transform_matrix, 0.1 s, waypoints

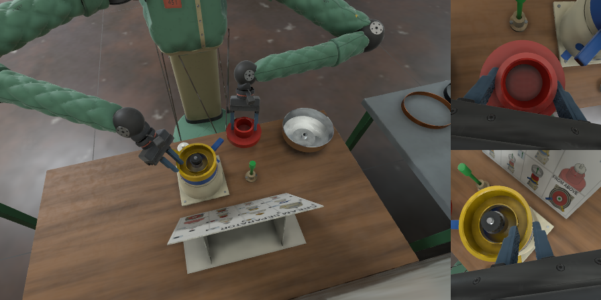R 708 -117 198, 32 47 -82, 83 -56 0, 22. L 544 150 132, 48 -12 -87, -25 -97 0, 79. Camera 1131 0 895, -54 6 -84, 18 98 -4
right matrix: 0.457 0.831 0.318 0.708 0.682 -0.557 0.475 -0.117 0.572 0.000 -0.820 0.198; gripper: 0.022
left matrix: 0.844 -0.247 0.476 0.544 -0.214 -0.969 -0.123 0.150 0.492 0.002 -0.871 0.132; gripper: 0.079

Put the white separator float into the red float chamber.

right matrix: 0.614 0.708 0.350 0.626 0.608 -0.707 0.361 -0.146 0.503 -0.009 -0.864 0.200; gripper: 0.050
left matrix: 0.828 -0.304 0.471 0.570 -0.266 -0.953 -0.147 0.133 0.493 -0.004 -0.870 0.219; gripper: 0.069
